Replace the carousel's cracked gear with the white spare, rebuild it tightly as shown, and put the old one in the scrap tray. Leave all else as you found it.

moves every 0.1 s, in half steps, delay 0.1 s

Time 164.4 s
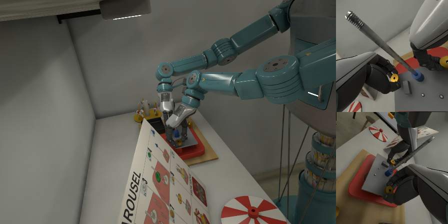C527 R488617450500600500485500401021t516528625i524563625m507564625e555561497 L495617420500600500584500554021t515472624i525437626m506437626e561555378

R503500500501586501500t500499500i500503500m500503500 L501500499500584500500t500502500i499498500m500498500e496494410
R500500500499592501500t500496500i500506500m500504500 L500498500501590499500t500505500i499495500m500495500
R500500500497592500500i500506500 L500500500501592499500t500504500i499492499m500495500
R501500499497588500500i500503500 L499500499501588499500t500502500i500495499e502484443
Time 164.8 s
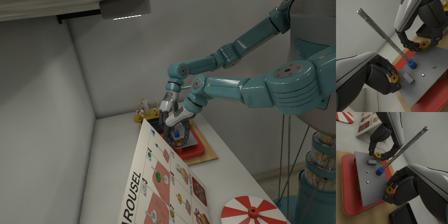C527 R489617451500600501431501428027t516526625i524568625m507568625e562569509 L495617420500600499600500496028t515476624i524433626m506433626e561554362

R500500500500584500500 L500500497501584499500e497472460
R499500499500580500500 L499500499501580499500
R499500499500576500500 L497500497503572500500
R500502500500570500500 L497498497503568500500
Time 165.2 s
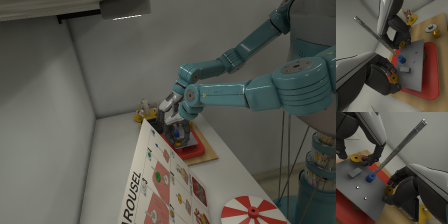C527 R489617450500600500402500480031t516524625i524570625m507570625e566575506 L495618420501600499580499440032t515477624i524430625m506430626e560550354

R500500500501568501500 L499498499500566500500
R500500500501550501500 L499500501500550500500
R500502500501524499500 L500500503501526501500i500501500
hold
